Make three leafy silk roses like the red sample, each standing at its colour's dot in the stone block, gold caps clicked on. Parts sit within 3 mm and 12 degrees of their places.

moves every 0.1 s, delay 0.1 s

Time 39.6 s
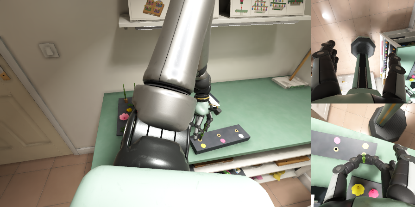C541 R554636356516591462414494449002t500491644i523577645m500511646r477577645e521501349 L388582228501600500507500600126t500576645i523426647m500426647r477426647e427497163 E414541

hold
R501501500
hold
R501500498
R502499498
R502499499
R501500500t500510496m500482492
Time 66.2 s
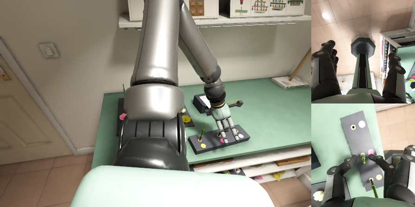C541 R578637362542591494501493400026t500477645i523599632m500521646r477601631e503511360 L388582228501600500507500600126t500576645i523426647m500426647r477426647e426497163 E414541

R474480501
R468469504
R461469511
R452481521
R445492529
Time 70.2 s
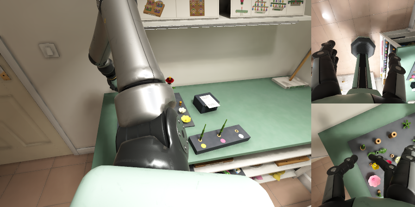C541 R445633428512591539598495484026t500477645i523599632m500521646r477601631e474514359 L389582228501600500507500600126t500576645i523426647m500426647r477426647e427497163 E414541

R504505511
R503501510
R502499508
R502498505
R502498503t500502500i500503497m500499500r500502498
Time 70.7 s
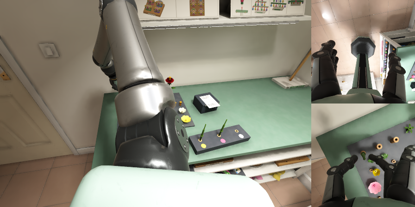C541 R446636434512591539599494484026t500477645i523599632m500521646r477601631e473518361 L389582228501600500507500600126t500576645i523426647m500426647r477426647e427497162 E414541

Rt500506500m500495500
R501499499
Rt500506500m500495500
Rt500506500i500504496m500495500
Rt500506500m500495500
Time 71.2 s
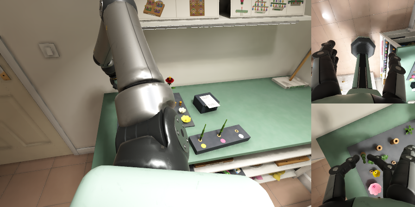C541 R446636435512591539599495484016t500483645i523598633m500517646r477600631e473519361 L389582228501600500507500600126t500576645i523426647m500426647r477426647e427497162 E414541

Rt500506500m500495500
Rt500506500m500495500
Rt500506500m500495500
Rt500503498i500504496m500495498r500502498
Rt500507496i500502499m500487494r500499500
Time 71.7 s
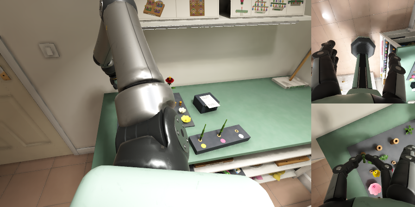C541 R446636435512591539599495484005t500490646i523598633m500512648r477600631e473519361 L389582228501600500507500600126t500576645i523426647m500426647r477426647e427497162 E414541

Rt500511494i500498501m500481490r500496503
Rt500512494i500495504r500494505
Rt500513494i500494505m500481491r500495504
Ri500493505r500497502
Rr500497502
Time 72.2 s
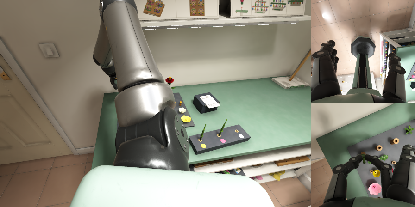C541 R446636435512591539599495484002t500490645i523594637m500510646r477592638e473519361 L389582228501600500507500600126t500576645i523426647m500426647r477426647e427497162 E414541

Ri500496503
R501498499i500495503r500497502
R501494499
R501490499i500499501
R501487499i500498501
R501484498
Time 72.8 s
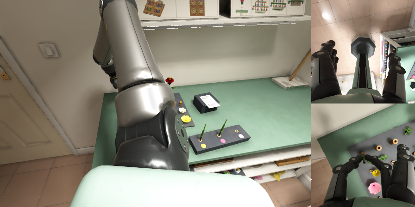C541 R446634435512591539599495484002t500490645i523586642m500510646r477588641e474518361 L389582228501600500507500600126t500576645i523426647m500426647r477426647e427497162 E414541

R501479498i500499500
R504475498500501500500i500499500
R515471494500504500500i500498501
R529471487500507500500i500496502
R543481481500511500500
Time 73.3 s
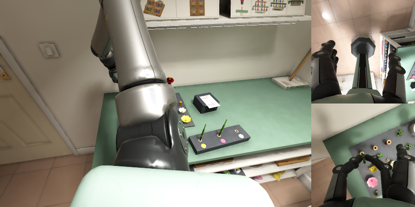C541 R449623434513591539598495481002t500490645i523583643m500510646r477587641e477510357 L389582228501600500507500600126t500576645i523426647m500426647r477426647e427497162 E414541

R553493478499513500500
R557499476499515500500
R558500475500517500500
R558499475500519500500i500498500
R558499475500520500500e520490492
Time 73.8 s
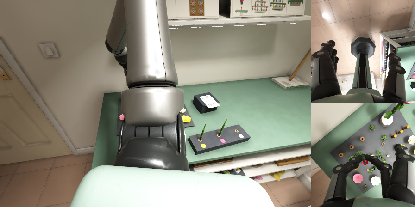C541 R475619423521591535590495458002t500490645i523580644m500510646r477587641e492500352 L389582228501600500507500600126t500576645i523426647m500426647r477426647e427497163 E414541

R557499476500521500500e518492492
R558500476499522500500e519494493
R558500476499523500500
R558499476500523500500
R558499476500523499500
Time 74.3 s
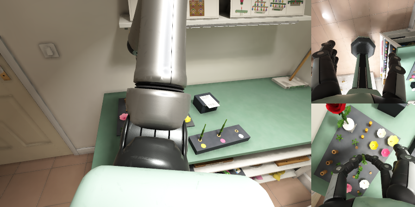C541 R503619411532591525570495429002t500490645i523578644m500510646r477587641e505495347 L389582228501600500507500600126t500576645i523426647m500426647r477426647e427497163 E414541

R558499475499523499500
R558499476500524500500
R558499476500523500500
R559499476500523500500
R558499476500522500500
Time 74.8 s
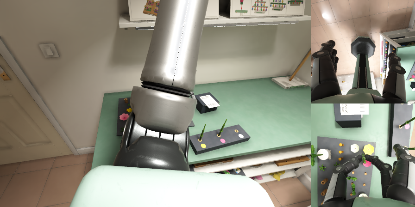C541 R538619397540591508529495404002t500490645i523578644m500510646r477587641e516494343 L389582228501600500507500600126t500576645i523426647m500426647r477426647e427497163 E414541

R559499476500521500500
R559499475499520499500
R559499475500519499500e511505500
R558499476500517500500e497504506
R558500476500515500500e488507514
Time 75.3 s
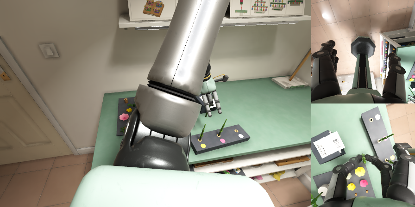C541 R569619384540591492490495401002t500490645i523578644m500510646r477587641e526496340 L388582228501600500507500600126t500576645i523426647m500426647r477426647e426497163 E414541

R556502477500513499500e496512516
R547511480500510499500e512517512
R537520484500508500500e521521509
R526518488
R520509491
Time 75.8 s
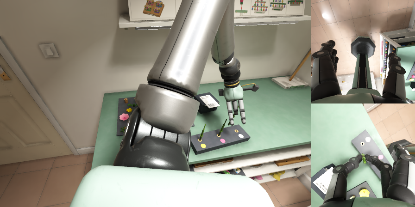C541 R595624374537591482468495405002t500490645i523578644m500510646r477587641e529503346 L388582228501600500507500600126t500576645i523426647m500426647r477426647e426497163 E414541

R511502495
R504500497
hold
hold
hold
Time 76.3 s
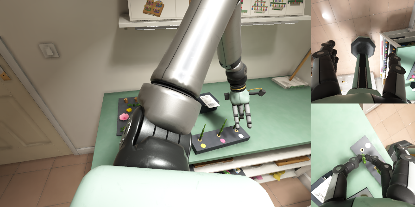C541 R600626371537591482467495406002t500490645i523578644m500510646r477587641e532505347 L388582228501600500507500600126t500576645i523426647m500426647r477426647e426497163 E414541

hold
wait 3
R505502498500501500500
R510504497
R511505497499500500500
R510504497
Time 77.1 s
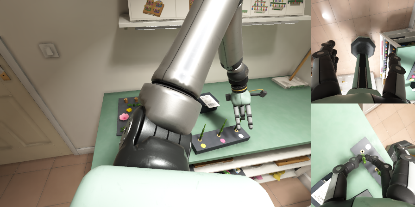C541 R603628371537591482467495406002t500490645i523578644m500510646r477587641e533507347 L388582228501600500507500600126t500576645i523426647m500426647r477426647e426497163 E414541

R506503498
R504501498500500499500
hold
hold
hold
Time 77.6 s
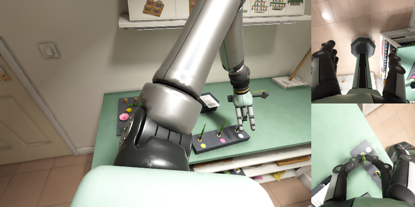C541 R605629370538591481467494406002t500490645i523578644m500510646r477587641e535509348 L388582228501600500507500600126t500576645i523426647m500426647r477426647e426497163 E414541

R501500499
R501502499
R501503499
R500504499
R500505499
R501505499
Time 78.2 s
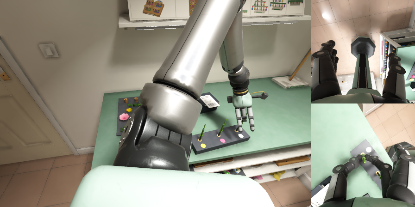C541 R605631370538591481467494406002t500490645i523578644m500510646r477587641e535509348 L388582228501600500507500600126t500576645i523426647m500426647r477426647e426497163 E414541

R501505499
R501505499
R501505499
R501505499
R500505499
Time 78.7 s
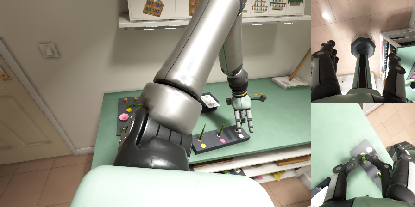C541 R605634370538591481467494406002t500490645i523578644m500510646r477587641e536511349 L388582228501600500507500600126t500576645i523426647m500426647r477426647e426497163 E414541

R500505499
R501505499
R501505499
hold
R500501499
